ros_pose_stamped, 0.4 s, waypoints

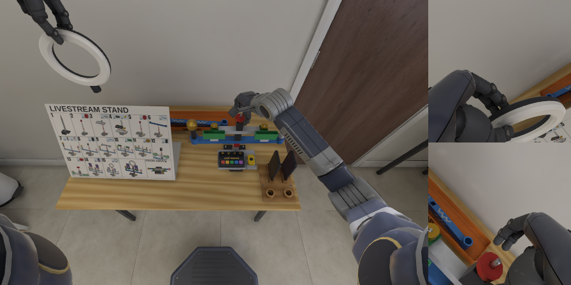R 609 -105 264, 16 5 -99, 95 26 17, 53, tips 13 10 124, 23 78 125, 6 78 125, -10 41 59, -22 40 53. L 577 362 578, 0 0 -100, -100 -1 0, 16, tips 15 -29 125, 25 -60 126, 6 -61 125, -10 -43 56, -22 -42 51. Base. Head 0 55. Camera 106 0 804, 57 0 -82, 0 -100 0
right_pose: {position: {x: 0.6091, y: -0.1054, z: 0.2640}, orientation: {x: 0.603, y: 0.793, z: 0.069, w: 0.049}}
right_gripper: {position: 0.0532}
right_thumb: {thumb_x: 0.0129, thumb_y: 0.0100, thumb_z: 0.1238}
right_index: {index_x: 0.0233, index_y: 0.0781, index_z: 0.1252}
right_middle: {middle_x: 0.0058, middle_y: 0.0783, middle_z: 0.1250}
right_ring: {ring_x: -0.0097, ring_y: 0.0413, ring_z: 0.0585}
right_little: {little_x: -0.0215, little_y: 0.0404, little_z: 0.0530}
left_pose: {position: {x: 0.5768, y: 0.3620, z: 0.5780}, orientation: {x: -0.710, y: 0.704, z: 0.000, w: 0.001}}
left_gripper: {position: 0.0162}
left_thumb: {thumb_x: 0.0154, thumb_y: -0.0291, thumb_z: 0.1248}
left_index: {index_x: 0.0246, index_y: -0.0597, index_z: 0.1257}
left_middle: {middle_x: 0.0062, middle_y: -0.0608, middle_z: 0.1247}
left_ring: {ring_x: -0.0099, ring_y: -0.0433, ring_z: 0.0556}
left_little: {little_x: -0.0219, little_y: -0.0422, little_z: 0.0510}
base: {forward: 0.0000, left: 0.0000, turn_left: 0.000}
head: {pan: -0.001, tilt: 0.963}

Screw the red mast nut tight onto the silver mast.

right_pose: {position: {x: 0.6291, y: -0.0754, z: 0.2640}, orientation: {x: 0.565, y: 0.820, z: 0.071, w: 0.051}}
right_gripper: {position: 0.0494}
right_thumb: {thumb_x: 0.0160, thumb_y: 0.0129, thumb_z: 0.1248}
right_index: {index_x: 0.0233, index_y: 0.0809, index_z: 0.1259}
right_middle: {middle_x: 0.0058, middle_y: 0.0819, middle_z: 0.1256}
right_ring: {ring_x: -0.0097, ring_y: 0.0407, ring_z: 0.0642}
right_little: {little_x: -0.0218, little_y: 0.0397, little_z: 0.0585}
left_pose: {position: {x: 0.5771, y: 0.3627, z: 0.5777}, orientation: {x: -0.707, y: 0.707, z: 0.000, w: 0.000}}
left_gripper: {position: 0.0021}
left_thumb: {thumb_x: 0.0214, thumb_y: -0.0591, thumb_z: 0.1138}
left_index: {index_x: 0.0201, index_y: -0.0402, index_z: 0.1175}
left_middle: {middle_x: 0.0057, middle_y: -0.0510, middle_z: 0.1201}
left_ring: {ring_x: -0.0100, ring_y: -0.0427, ring_z: 0.0558}
left_little: {little_x: -0.0212, little_y: -0.0411, little_z: 0.0522}
base: {forward: 0.0002, left: 0.0001, turn_left: 0.000}
